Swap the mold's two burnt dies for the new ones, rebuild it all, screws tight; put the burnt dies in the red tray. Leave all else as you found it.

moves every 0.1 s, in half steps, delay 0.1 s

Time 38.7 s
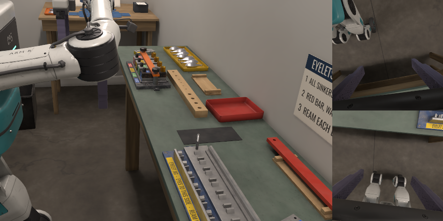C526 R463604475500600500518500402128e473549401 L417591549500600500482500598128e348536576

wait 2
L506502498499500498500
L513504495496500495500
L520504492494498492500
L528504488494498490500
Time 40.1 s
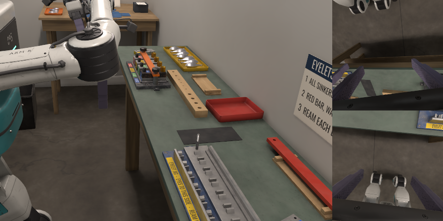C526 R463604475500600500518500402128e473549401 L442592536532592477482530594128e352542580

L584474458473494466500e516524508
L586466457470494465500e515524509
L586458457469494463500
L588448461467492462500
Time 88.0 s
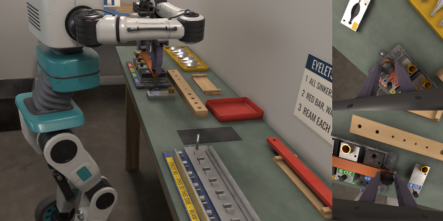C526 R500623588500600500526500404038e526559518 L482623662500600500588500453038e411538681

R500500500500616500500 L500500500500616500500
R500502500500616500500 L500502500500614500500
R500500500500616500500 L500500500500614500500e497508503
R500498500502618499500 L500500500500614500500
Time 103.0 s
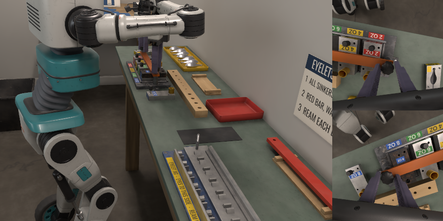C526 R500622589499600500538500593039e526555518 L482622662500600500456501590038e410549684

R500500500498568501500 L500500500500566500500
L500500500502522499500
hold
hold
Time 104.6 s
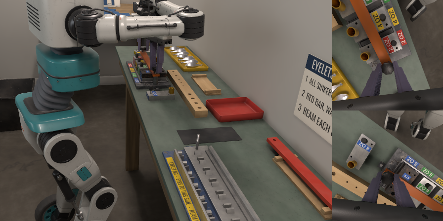C526 R499622588500600499428501569031e526557519 L482622662500600500400500493029e410546684

R502500499503384501500 L498500501500386500500e498486496
R502500499501384502500 L498500501500384500500
R502500499500384500500 L498500501500384500500
R503500501500384500500 L498500501500386500500
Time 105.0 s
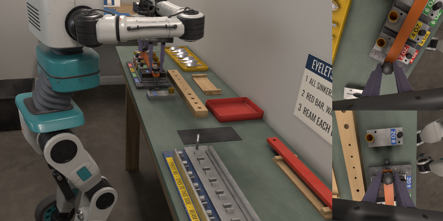C526 R499622589500600500401500487031e526558519 L482622662500600500442500419029e410544683

R503500501500384500500 L498500501500386500500e500484496
R504500500500384500500 L498500501500384500500
R504500500500384500500e500498496 L498500501500384500500
R504500500500384500500 L497500499500384500500e501482493
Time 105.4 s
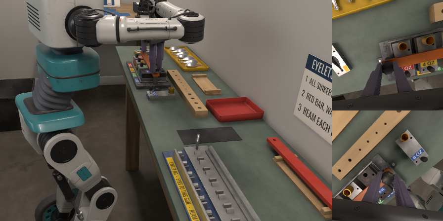C526 R499622588500600500448500414031e526560518 L482622662500600500526500403029e410541682

R504500500500384500500 L497500499500384500500
R504500500500384500500 L499500498500386500500
R503500501500384500500 L499500498500386500500
R503500501500384500500 L499500498500386500500
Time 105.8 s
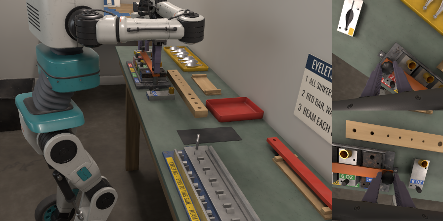C526 R499622588500600500535500406031e526560518 L482622662500600500591500459029e411538681

R503500503500384500500 L499500498500386500500e502478490
R503500503500384500500 L499500498500384500500
R503500503502384499500 L499500498500384500500
R503500503502392499500 L499500498500394500500
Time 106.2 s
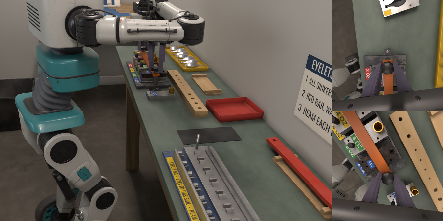C526 R499622588500600500595500468031e526561518 L481622662500600500589500545029e411534679

R503500503502434499500 L500500500500434500500
R503500503502478499500
L502500499500496500500
hold
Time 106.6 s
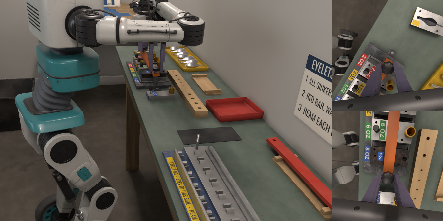C526 R499622588500600500598500520031e526562518 L481622662500600500556500583029e411532678

hold
R500500500500500500500
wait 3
R501500502500502500510 L500500500500502500510
R503500501500510500507 L502500499500510500509
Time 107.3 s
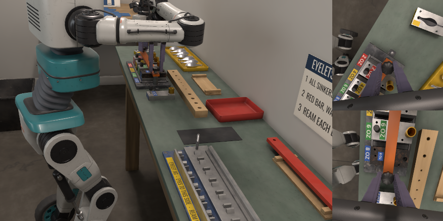C526 R499622588500600500598500520031e526562518 L481622662500600500555500583029e411532678

R503500503502552499500 L502500499500550500500
R501500502500596500500 L502500499500592500500
R500500500500612500500 L498500501501612502500
R499500498500616500500 L498500501500614500500
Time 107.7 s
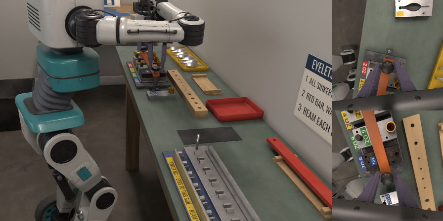C526 R500622589500600500596500471038e526562518 L482622662500600500588500548038e411534679

R499500498500616500500 L500500500500614500500e496512506
R500500500500616500500 L500502500500616500500
R500500500500616500500e499490503 L500500500500616500500
R500500500500616500500 L499500503500614500500
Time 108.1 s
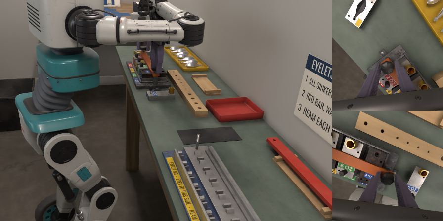C526 R500622588501600500537500407038e526562518 L482622662500600500592500462038e411538681

R500500500500616500500 L500500500500614500500
R500500500501616502500 L500500500500616500500e500510504
R500500500501618502500 L500500500500616500500
R500500500500618500500 L500500500500614500500
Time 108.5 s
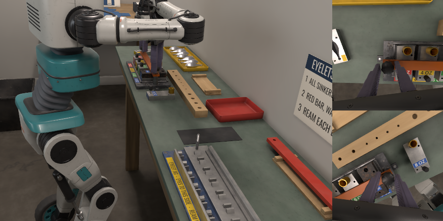C526 R500622589500600500451500413038e526560519 L482622662500600500529500404038e410541682

R500500500500616500500 L500502500500614500500
R500500500500616500500 L500500500500616500500e499508503
R500500500500616500500 L499500498500616500500
R500500500500616500500e500488496 L500498500500614500500
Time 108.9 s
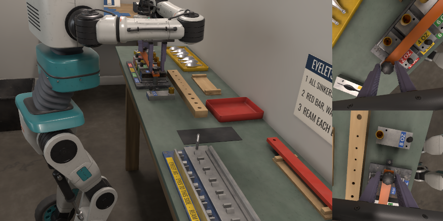C526 R500622589500600500401500484038e526560518 L481622662500600500444500417038e410544683

R500500500500616500500 L500500500500614500500
R500500500500616500500 L500500500498614501500e501508502
R500500500500616500500 L500502500500614500500
R500500500500616500500 L500500500500616500500
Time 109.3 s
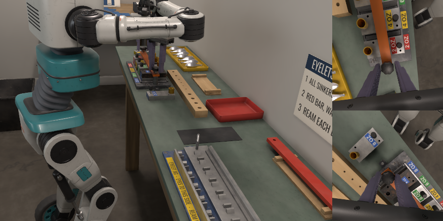C526 R500622589499600500426500567038e526558518 L482622662500600500401500490038e410546684

R500500500500616500500 L500500500501616502500
R500500500500616500500 L501500502500614500500e500502500
R500500500500616500500 L500500500500614500500
R498498501500616500500 L500500500500616500500
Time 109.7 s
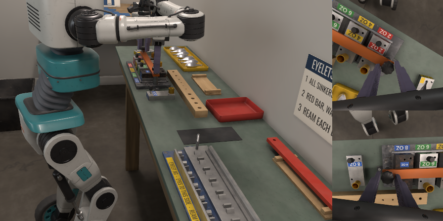C526 R500622589500600500506500600038e526557518 L482622662500600500429500571038e410548684

R500500500498616501500e499488503 L500500500500616500500
R500500500498608501500 L500500500500606500500
R500500500500568500500 L500500500500566500500
hold
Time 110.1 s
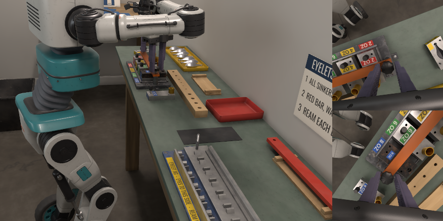C526 R500622589500600500577500564038e526555518 L482622662500600500502500600038e410550684

hold
L500500500500500500500
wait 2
R500500500500500500462 L500500500500498500462
R500500500500492500500 L500500500500490500500
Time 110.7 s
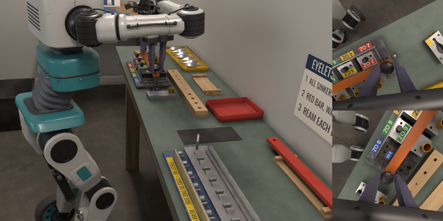C526 R500622589500600500579500561038e526555518 L482622662500600500506500600038e410550685

R500500500500450500500 L500500500500450500500
R500500500500406500500 L500500500500408500500e499492498
R500500500500388500500 L500500500500390500500
R501500502502384499500 L500500500500386500500
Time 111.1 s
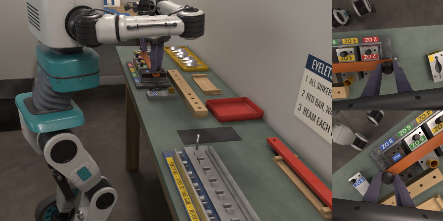C526 R499622588499600500541501591031e526556518 L482622662500600500459500591029e410550684

R501500502502382499500 L500500500500384500500e501488497
R501500502502384499500 L500500500500384500500
R501500502502384499500e500502500 L500500500500384500500
R500500500500384500500 L500500500500384500500
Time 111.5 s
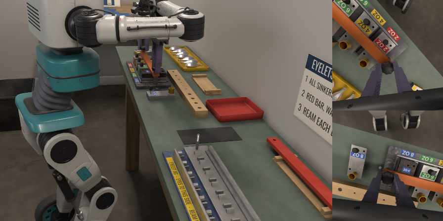C526 R499622588500600499455500589031e526558518 L482622662500600500403501526029e410547684

R502500499500384500500 L500500500500386500500
R502500499500382500500 L500500500500386500500e500484496
R502500499500382500500 L500500500500384500500
R502500499500384500500 L500500500500384500500
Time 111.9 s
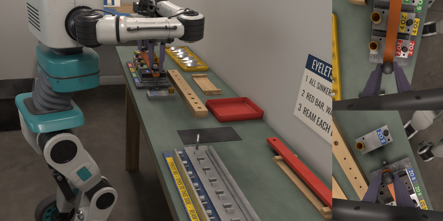C526 R499622589500600500402500520031e526559519 L482622662501600500419501442029e410545683

R502500499500384500500e500500500 L500500500500384500500
R502500499500384500500 L500500500500384500500
R504500498500384500500 L500500500500386500500
R504500498500384500500 L500500500500386500500
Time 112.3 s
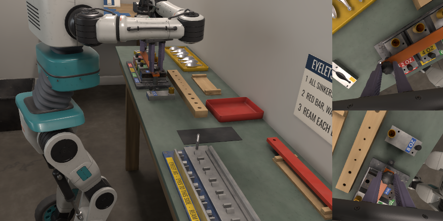C526 R499622589501600500423500436031e526559519 L482622662500600500494500400029e410543683

R504500500500384500500 L500500500500384500500e501484493
R504500500500384500500 L500500500500384500500
R504500500500384500500 L500500500500384500500
R504500500500384500500e499496503 L500500500500386500500
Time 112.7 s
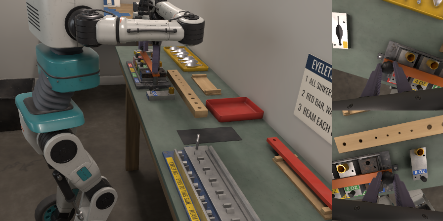C526 R499622588500600500502500400031e526561518 L482622662500600500573500432029e411540682

R504500500500384500500 L500500500500386500500
R505500502499384498500 L500500500500384500500
R505500502499384498500 L500500500500384500500e500482489
R503500503500384500500 L500500500500386500500
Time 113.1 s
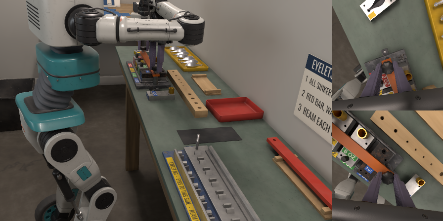C526 R499622588500600500579500439031e526561518 L482622662500600500599500514029e411537681

R503500503502384499500 L500500500500386500500
R503500503502392499500 L500500500500392500500
R503500503502434499500e500496500 L500500500500434500500
R503500503502478499500 L500500500500478500500
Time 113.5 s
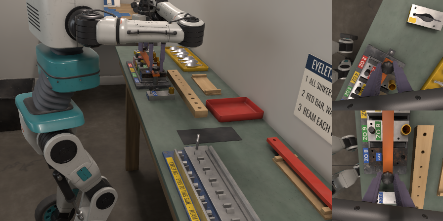C526 R499622588500600500599500516031e526563518 L481622662500600500559500581029e411533679

hold
hold
R500500500500500500500
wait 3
R500500500500500500510 L500500500500500500510
R500500500500500500507 L500500500500500500509
hold
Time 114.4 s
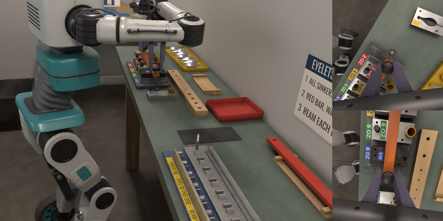C526 R499622588500600500598500520031e526562518 L482622662500600500555500583029e412532678

hold
R500500500500504500500 L500500500500502500500
R501500502500540500500 L500500500500538500500
R501500502500586500500 L500500500500582500500
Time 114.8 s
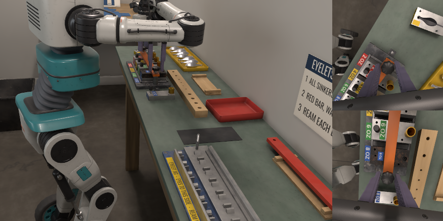C526 R499622588500600500598500519038e526562518 L481622662500600500556500583038e412532678

R501500502500610500500 L500500500500604500500
R501500502500614500500 L500500500500608500500
R500500500500614500500 L500500500500610500500e498512505
R500500500500616500500 L500500500500610500500
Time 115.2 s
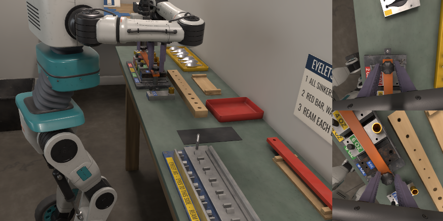C526 R500622589500600500584500447038e526562519 L481622662500600500597500525038e411536680

R500500500500616500500 L500500500500610500500
R500500500500614500500e500492500 L500500500500610500500e502510504
R500500500500614500500 L500500500499608498500
R501500497500616500500 L500500500500608500500
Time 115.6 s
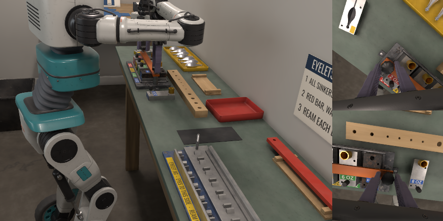C526 R500622589500600500512500401038e526561519 L482622662500600500583500444038e411539681

R500500500500616500500 L500500500500610500500
R500500500500614500500 L500500500500610500500
R500500500500614500500 L498500501500610500500e499508503
R500500500500614500500 L500500500498610501500
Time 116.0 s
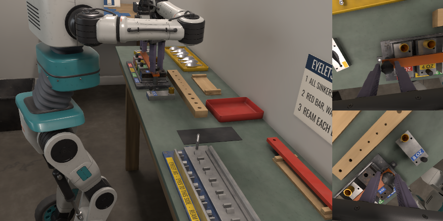C526 R500622589500600500431500428038e526561519 L481622662500600500514500401038e410542683

R500500500500614500500e500492500 L502500499500608500500
R500500500500616500500 L500502500500608500500
R500500500500616500500 L500500500500610500500
R500502500500614500500 L500502500500610500500
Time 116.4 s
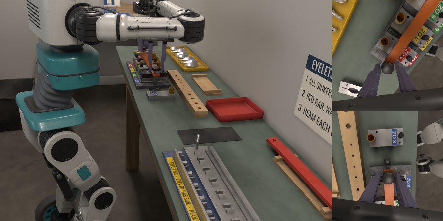C526 R500622589500600499400500508038e526560519 L482622662500600500436500424038e410543683

R500500500500614500500e499490498 L503500501500610500500
R500500500500614500500 L500500500500610500500e500508500
R500498500500614500500 L498498501500610500500
R500498500500616500500 L500498500500608500500
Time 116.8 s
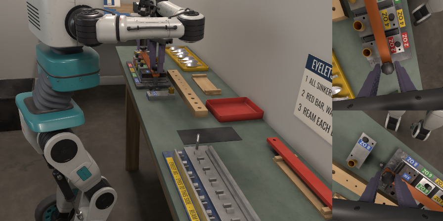C526 R500622588499600500442500582038e526558518 L482622662500600500400500498038e410547684

R500500500500616500500 L500502500501608502500
R500500500500614500500 L500500500500610500500e500502500
R500500500500614500500 L500500500500610500500
R500500500500612500500 L500500500500606500500
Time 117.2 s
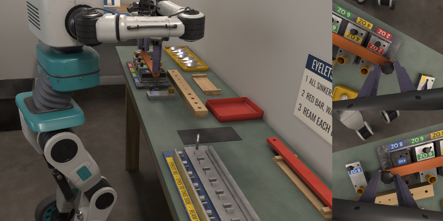C526 R500622589499600500527500596038e526558518 L482622662500600500432500573038e410548684

R500502500498576501500 L500502500501572502500
R500502500498528501500 L500500500500528500500
hold
hold
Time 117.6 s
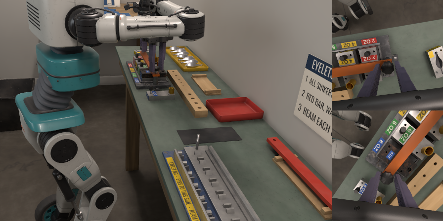C526 R500622589499600500574500567038e526557518 L482622662500600500479500598038e410549684

R500500500500500500462 L500500500500498500462
hold
hold
hold
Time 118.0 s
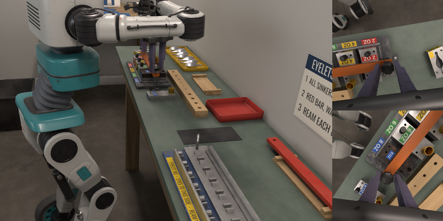C526 R500622589499600500574500567038e526557518 L481622662500600500478500598037e410549685

hold
hold
R503500501501496497500 L500500500500498500500
R503500501502462499500 L500500500500464500500
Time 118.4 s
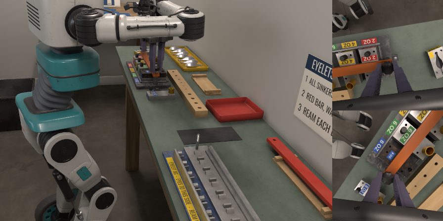C526 R499622588499600500574501568029e526557518 L481622662500600500478500598029e410549684

R503500501500418500500 L500500500500418500500
R503498501502394499500 L500500500500396500500e501488497
R503498501502388499500 L500500500500392500500
R503498501500388500500 L500500500500390500500
